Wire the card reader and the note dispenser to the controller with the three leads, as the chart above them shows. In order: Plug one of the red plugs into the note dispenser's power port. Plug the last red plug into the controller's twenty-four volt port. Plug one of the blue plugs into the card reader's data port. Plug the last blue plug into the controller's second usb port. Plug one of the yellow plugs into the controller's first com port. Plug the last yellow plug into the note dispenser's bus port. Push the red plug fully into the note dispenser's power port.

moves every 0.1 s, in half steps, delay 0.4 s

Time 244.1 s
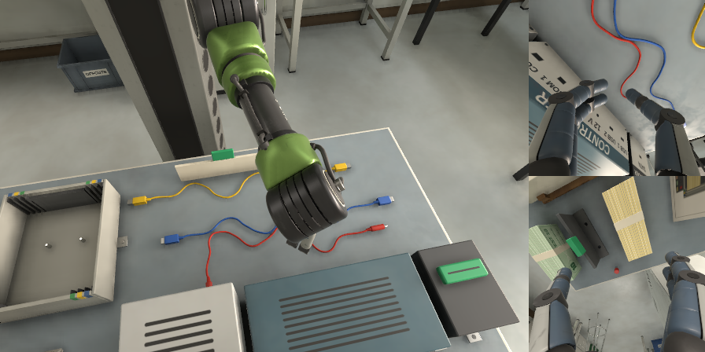C558 R297618278500600500491500400126t500425646i512574647m488574647e336536332 L527636303499600496543504590025t500521646i512479647m488479646e488566368

L618496527499450496500
L602496525498458498500
L578496520498468498500
L551498514500478498500
L523498507
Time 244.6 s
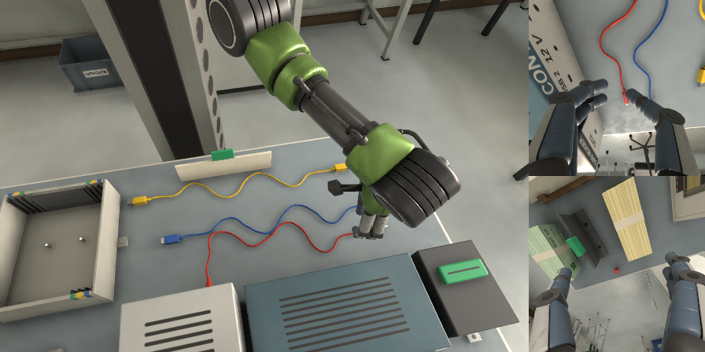C558 R297618277500600500491500400126t500425646i512574647m488574647e336536332 L554636309502600495504505600025t500521646i512479647m488479646e501562360

hold
L500498502
hold
hold
hold
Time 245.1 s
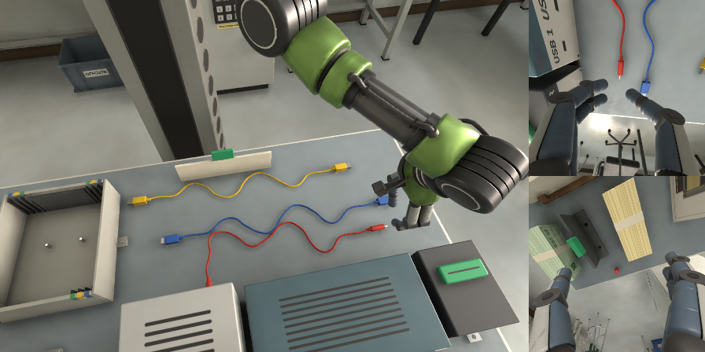C558 R298617277500600500491500400126t500425646i512574647m488574647e336536332 L568636312504600495484506599025t500521646i512479647m488479646e508559357

hold
L498498502
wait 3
B501500500
B503500501
B505499502
